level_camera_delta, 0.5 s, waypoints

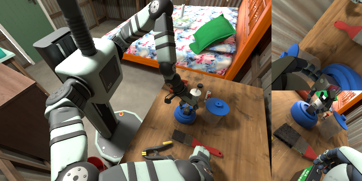R 178 575 117, 0 100 0, 67 -1 75, 54, tips 13 6 105, 18 72 105, 4 72 105, -10 74 102. L 211 567 348, 1 100 2, -92 0 39, 37, tips 13 -15 105, 20 -64 105, 5 -65 105, -9 -34 55. Base. Camera 1398, -8 75 66, 99 10 0

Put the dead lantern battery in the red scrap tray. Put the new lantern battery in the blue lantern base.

R500500500500500500495t500503500i500496500m500496500r500495500 L497497501500501500495t500497500i500503500m500504501r500500500 B500500500
